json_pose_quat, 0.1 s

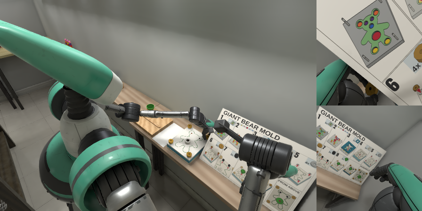R 338 -401 369, 0 0 -100, 100 0 0, 96, tips 15 -12 123, 21 106 124, 4 106 125, -13 107 122, -28 104 102. L 579 -47 66, 0 0 -100, -100 9 0, 20, tips 15 -30 124, 23 -66 125, 6 -65 124, -10 -40 62, -21 -39 56. Base. Camera -12 -479 810, 42 68 -60, 83 -55 -3
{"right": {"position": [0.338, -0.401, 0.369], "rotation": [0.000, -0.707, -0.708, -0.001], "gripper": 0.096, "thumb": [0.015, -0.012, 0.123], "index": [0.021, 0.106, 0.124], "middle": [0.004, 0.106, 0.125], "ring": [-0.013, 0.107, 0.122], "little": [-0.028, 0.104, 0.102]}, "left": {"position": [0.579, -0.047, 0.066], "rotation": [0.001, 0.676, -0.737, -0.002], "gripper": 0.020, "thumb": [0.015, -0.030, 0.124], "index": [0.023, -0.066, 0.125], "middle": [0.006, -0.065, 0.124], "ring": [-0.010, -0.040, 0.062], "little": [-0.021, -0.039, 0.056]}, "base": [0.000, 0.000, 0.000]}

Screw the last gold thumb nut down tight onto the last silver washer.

{"right": {"position": [0.338, -0.400, 0.369]}, "left": {"rotation": [0.000, 0.474, -0.880, -0.002], "gripper": 0.005, "thumb": [0.016, -0.039, 0.121], "index": [0.023, -0.062, 0.124], "middle": [0.006, -0.061, 0.123], "ring": [-0.010, -0.040, 0.059], "little": [-0.021, -0.039, 0.054]}}
